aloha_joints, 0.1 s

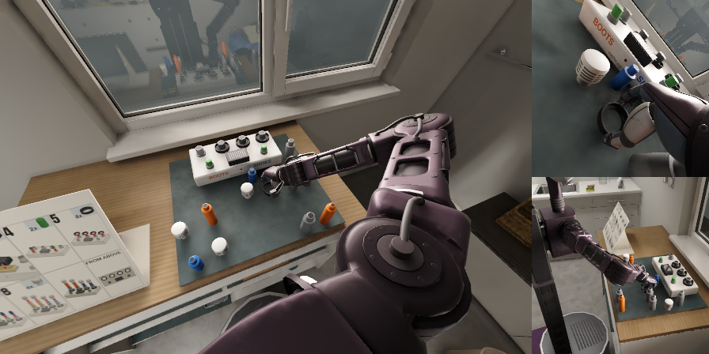R joints 74 78 -112 119 21 -42 78, 430 -308 28, 0 0 -100, 100 -1 0, 52, tips 13 8 104, 20 73 106, 5 72 105, -8 34 52, -17 33 47. Torso joints 659. Base. Head -37 51. Camera 132 -58 594, 49 -37 -79, -60 -80 0
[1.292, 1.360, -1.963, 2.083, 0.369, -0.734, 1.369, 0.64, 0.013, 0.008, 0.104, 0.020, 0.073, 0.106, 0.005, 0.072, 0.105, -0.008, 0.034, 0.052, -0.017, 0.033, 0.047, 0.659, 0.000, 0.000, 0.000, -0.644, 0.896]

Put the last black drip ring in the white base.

[1.292, 1.360, -1.964, 2.083, 0.369, -0.734, 1.369, 0.46, 0.014, 0.020, 0.103, 0.019, 0.067, 0.106, 0.005, 0.064, 0.104, -0.008, 0.034, 0.051, -0.017, 0.033, 0.045, 0.659, 0.000, 0.000, 0.000, -0.643, 0.896]
